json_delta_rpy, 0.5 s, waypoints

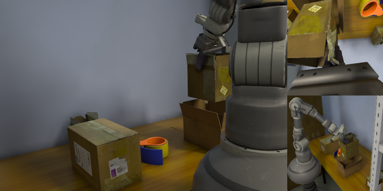R 411 -181 325, 58 -10 -81, 0 99 -12, 7. Camera -308 480 418, 85 -48 -20, -50 -86 -6

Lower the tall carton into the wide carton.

{"arm": {"position": {"x": -12.7, "y": -12.9, "z": -128.8}, "rotation": {"roll": -0.2, "pitch": 0.2, "yaw": -0.1}, "grip": 0.00}}
